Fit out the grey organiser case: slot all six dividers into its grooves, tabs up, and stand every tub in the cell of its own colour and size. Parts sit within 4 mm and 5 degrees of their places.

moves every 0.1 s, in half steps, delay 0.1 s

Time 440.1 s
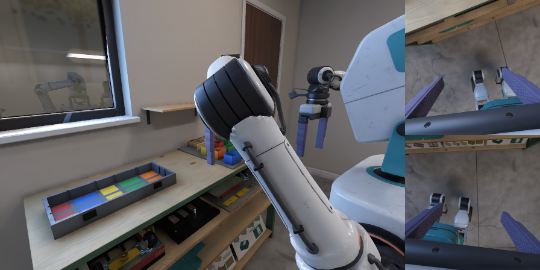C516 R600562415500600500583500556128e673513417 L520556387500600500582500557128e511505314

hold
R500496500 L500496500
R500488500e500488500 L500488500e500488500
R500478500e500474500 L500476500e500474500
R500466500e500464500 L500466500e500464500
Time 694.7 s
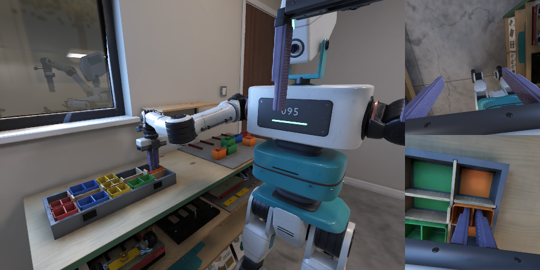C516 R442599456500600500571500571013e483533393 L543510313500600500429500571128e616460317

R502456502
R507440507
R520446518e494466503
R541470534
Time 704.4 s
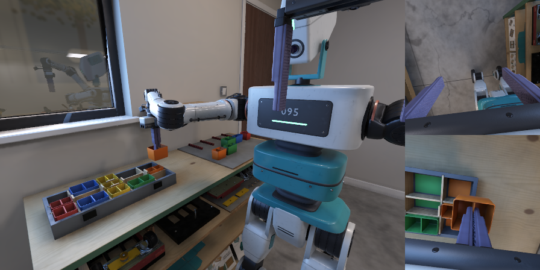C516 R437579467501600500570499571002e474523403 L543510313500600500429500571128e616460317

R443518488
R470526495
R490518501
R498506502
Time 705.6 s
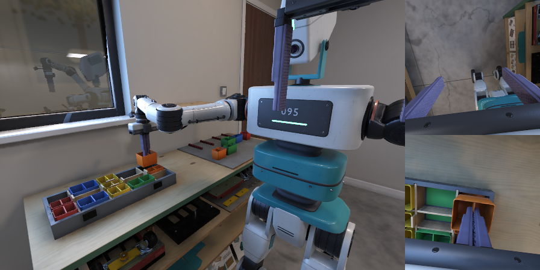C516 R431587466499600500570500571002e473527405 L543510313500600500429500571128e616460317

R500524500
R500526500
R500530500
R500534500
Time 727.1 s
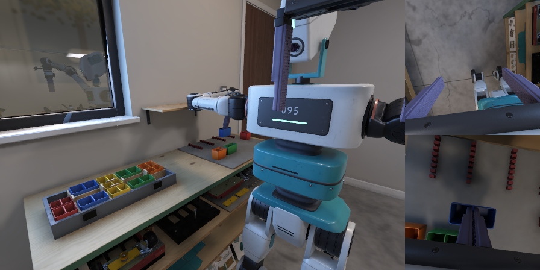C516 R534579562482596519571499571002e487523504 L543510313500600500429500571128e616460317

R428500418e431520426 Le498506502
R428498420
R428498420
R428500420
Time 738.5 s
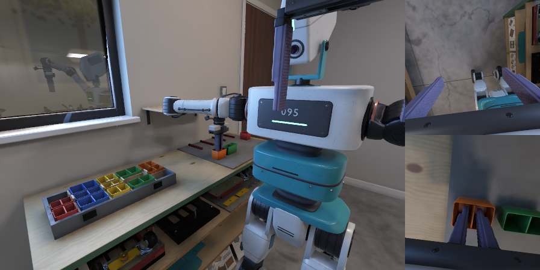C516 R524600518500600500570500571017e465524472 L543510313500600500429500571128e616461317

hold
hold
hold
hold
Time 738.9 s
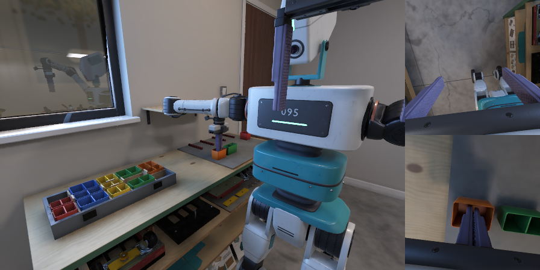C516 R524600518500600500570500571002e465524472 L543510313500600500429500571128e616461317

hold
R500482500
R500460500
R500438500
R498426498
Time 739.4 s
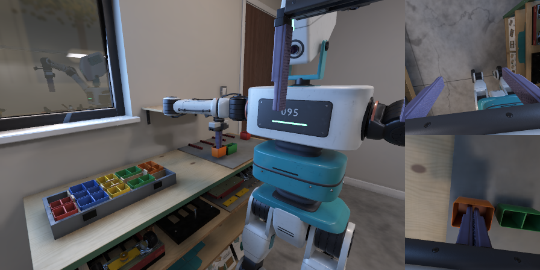C516 R524592518500600500570500571002e465524471 L543510313500600500429500571128e616461317

R491430491500500500500
R482444482
R467466466
R453486453e482494424
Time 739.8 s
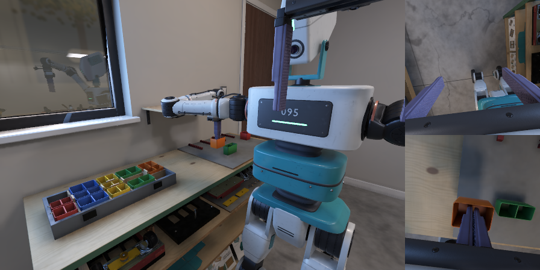C516 R519579512500600500570500571002e463525465 L543510313500600500429500571128e616461317

R438494439e483484390
R429494430e491476372
R426494424e504486366
R426494424e518482363
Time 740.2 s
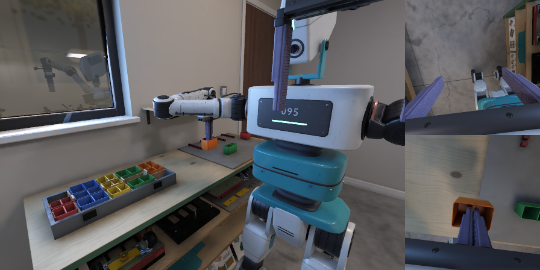C516 R503578496500600501570499571002e461522438 L543510313500600500429500571128e616460317

R425496426e532478369
R423496426
R426498424
R426498424e559486398
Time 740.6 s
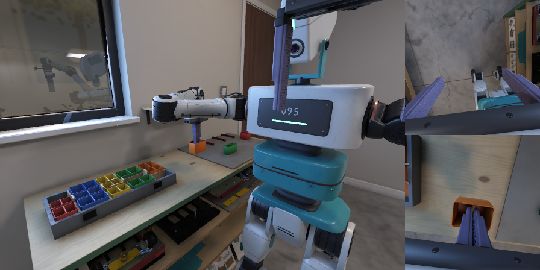C516 R488578482501600501570499571002e470521409 L543510313500600500429500571128e616460317

R423500426e562480408
R423500426e558502426
R425502426e552516441
R426502424498500502500
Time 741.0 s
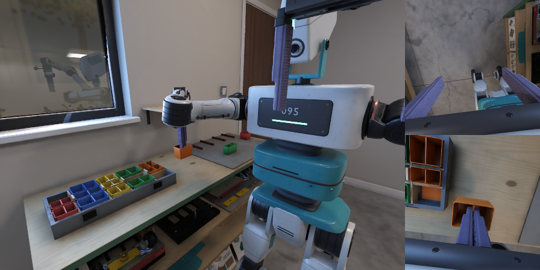C516 R470578463501600500570499571002e484521392 L543511313500600500429500571128e616460317

R425502426
R427504428
R438506437
R451508453
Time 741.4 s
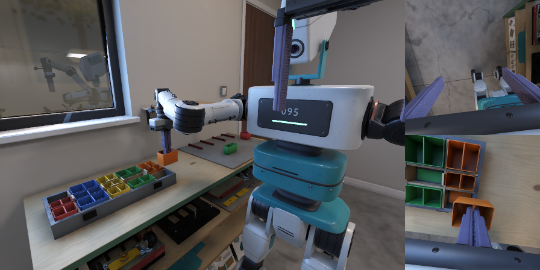C516 R455579448500600500570500571002e492523384 L543510313500600500429500571128e616460317

R469518471
R485528486
R494520495
hold
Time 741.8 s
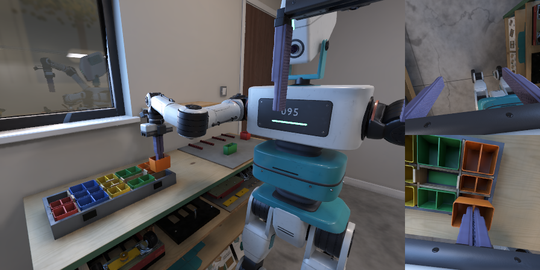C516 R452583445500600500570501571002e493526383 L543510313500600500429500571128e616460317

hold
hold
R500504502
R500510502502500500500
R500516500
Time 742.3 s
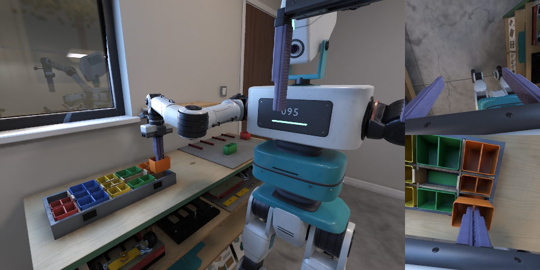C516 R452585446500600500570500571002e493527383 L543510313500600500429500571128e616460317

R500520500
R502524500
R502526500
R500528500
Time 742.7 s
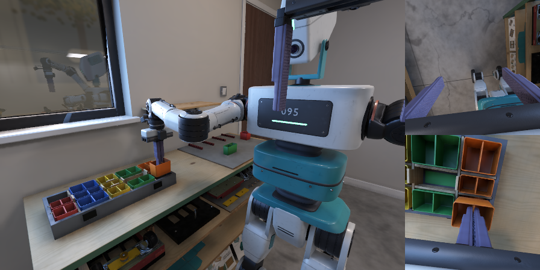C516 R452589445500600500570500571002e494530383 L543510313500600500429500571128e616460317

R498530500
R500532500
R500534500
R500534500
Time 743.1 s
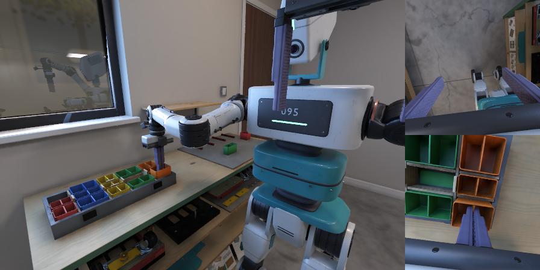C516 R452598446500600500570500571002e494534383 L543510313500600500429500571128e616460317

R500530500
R500516500
hold
R500502500
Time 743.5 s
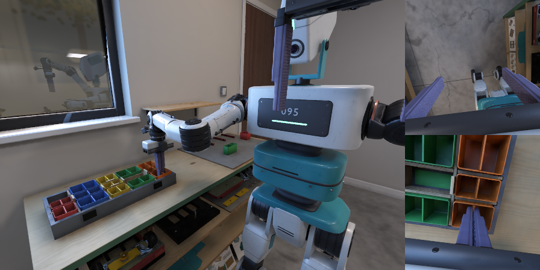C516 R452600445500600500570500571002e495536383 L543510313500600500429500571128e616460317

hold
R500502500500500500511
hold
hold
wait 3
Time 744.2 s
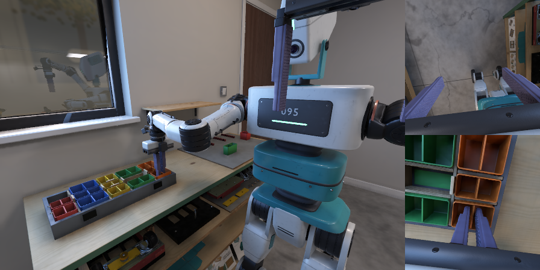C516 R452601445500600500570500571013e495536383 L543510313500600500429500571128e616460317

R500498500
R500488500
R500474500
R500460500
R500452500
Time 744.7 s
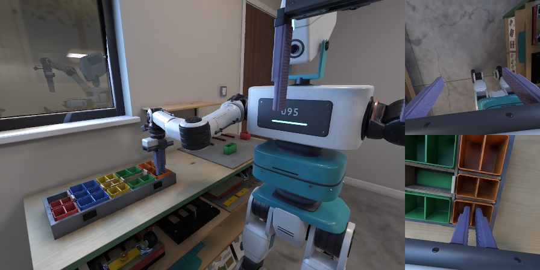C516 R452594445499600500570500571013e494533383 L543510313500600500429500571128e616460317

R500458500
R500468500
R500484500
R500496500
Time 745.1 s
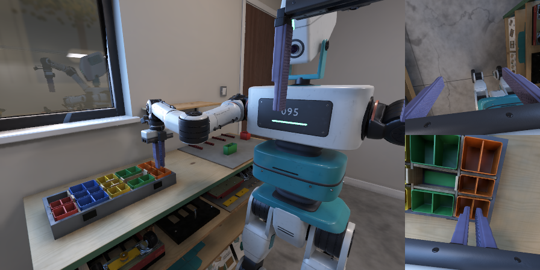C516 R452588445499600501570500571013e494530383 L543510313500600500429500571128e616460317

hold
hold
B496500500
B484500500
B468500501
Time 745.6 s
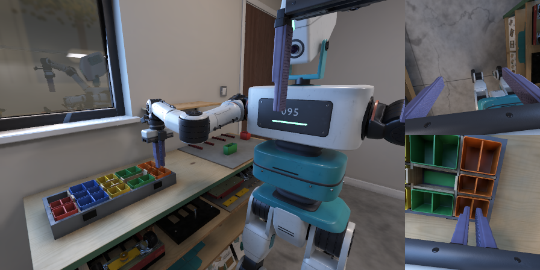C516 R455589448500600501570499571013e496530385 L546511315500600500429500571128e618460319

B456500501
B453500501
B459500500
B472500500
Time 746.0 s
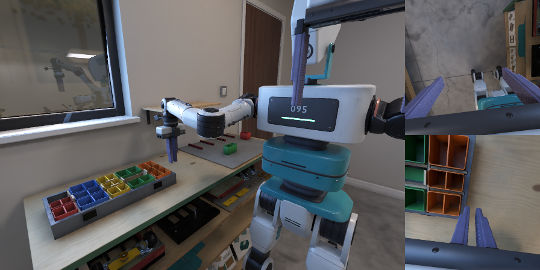C516 R469588462499600500570500571013e509530398 L560510330500600500429500571128e632460333

hold
hold
hold
hold
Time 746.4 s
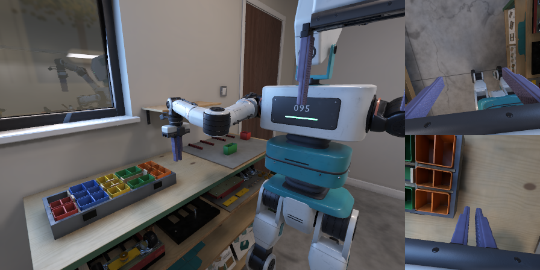C516 R469589462500600501570500571013e511530400 L560511329500600500429500571128e634460334

hold
hold
hold
R511500511500500500504
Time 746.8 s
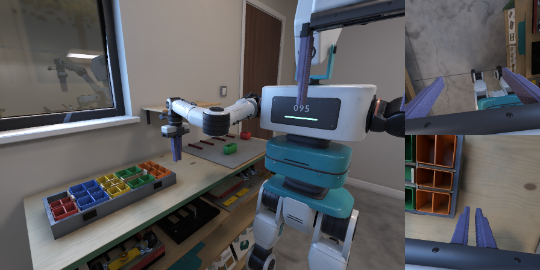C516 R469588462500600500570500571013e511530400 L560511330500600500429500571128e634460334

R527498527
R544496545
R556494558
R565494567
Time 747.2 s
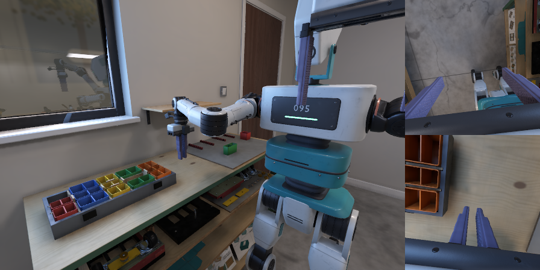C516 R480587473499600500570501571017e508530403 L561510330500600500429500571128e634460334

R571494572
R571496574
R571496574
R573496572
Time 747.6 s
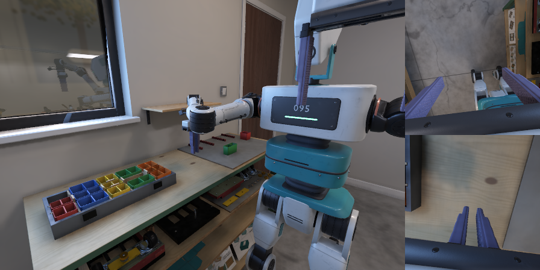C516 R494586488499600500570501571017e497529413 L561510330500600500429500571128e634460334

R571498572500500498500
R571500574
R573500574
R573500572
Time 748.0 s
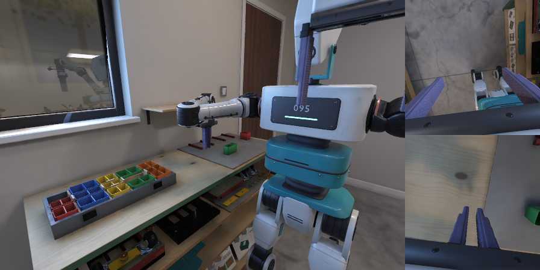C516 R512586506499600499570501571017e484526434 L561511330500600500429500571128e634460334

R571500572
R571502572
R573504572
R573504572e499504627
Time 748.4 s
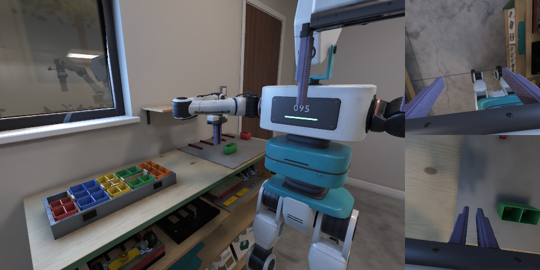C516 R528587521499600499570501571017e478524462 L561511330500600500429500571128e634460334

R573504570
R569504568
R562506561
R544514541
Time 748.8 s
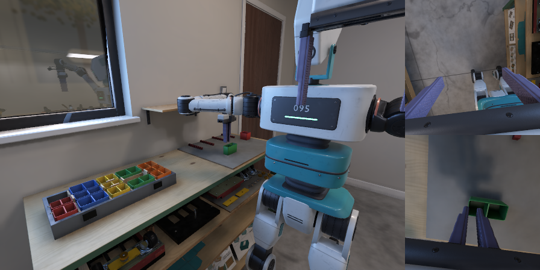C516 R542588535499600499570501571017e482524488 L561510330500600500429500571128e634460334

R524522523
R509516509
R502504502
hold
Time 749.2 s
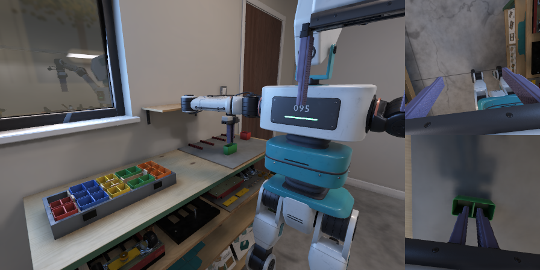C516 R544591537500600500570500571017e484523493 L561510330500600500429500571128e634460334

hold
R500510502500502498500
R500522502
R500530502
R500534502
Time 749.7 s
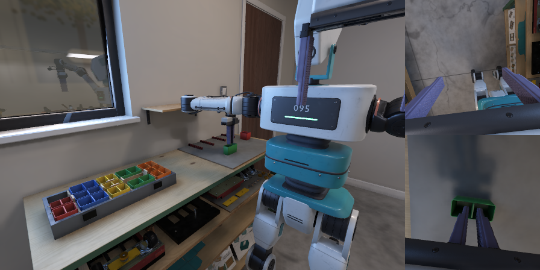C516 R544595538500600500571500571017e484523493 L561510330500600500429500571128e634460334

R500532500
R500526500
R500514500
hold
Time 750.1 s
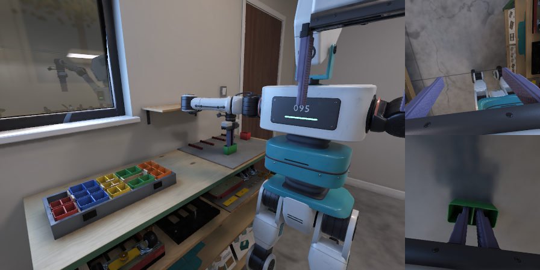C516 R544601538500600500571500571017e484523493 L561510330500600500429500571128e634460334

hold
R500500498500500500483
hold
R500500500
hold
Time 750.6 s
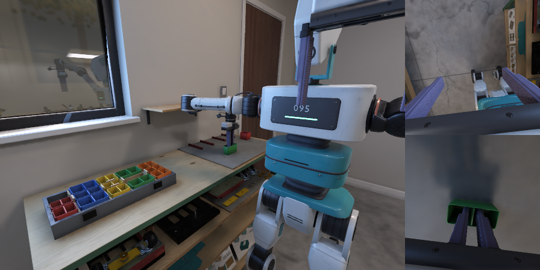C516 R544601538500600500571500571002e484523493 L561510330500600500429500571128e634460334

hold
hold
R500482500
R500460500
R500438500
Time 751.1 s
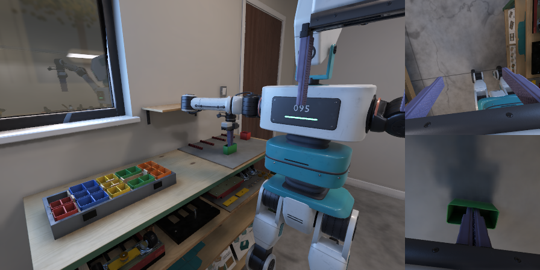C516 R544598538500600500571500571002e484523493 L561510330500600500429500571128e634460334

R496424498
R485430486
R470446475
R452468461e481510436
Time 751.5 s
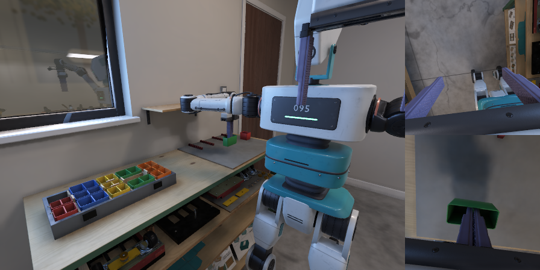C516 R541582535501600500571499571002e482524488 L561510330500600500429500571128e634460334

R435486445
R426496436e480490383 Le498500500
R421496433e489486372
R419496431e502480365
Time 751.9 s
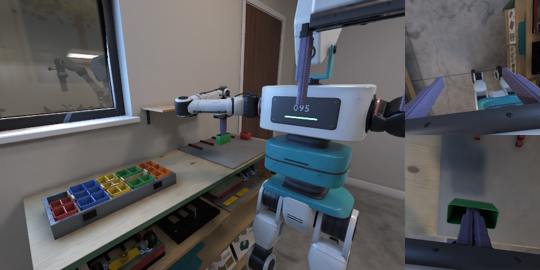C516 R527580523501600500571499571002e478523463 L561510330500600500429500571128e634460335

R419496431e516480371
R419494433e525490378
R419496433e534500391
R419498431e543484398
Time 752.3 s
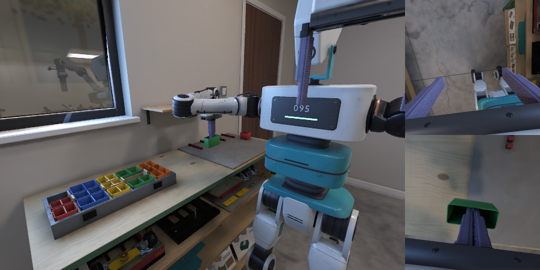C516 R507579506501600500571499571002e484522435 L561511330500600500429500571128e634460335

R419498431e548480405
R419498431
R419498433
R419498433
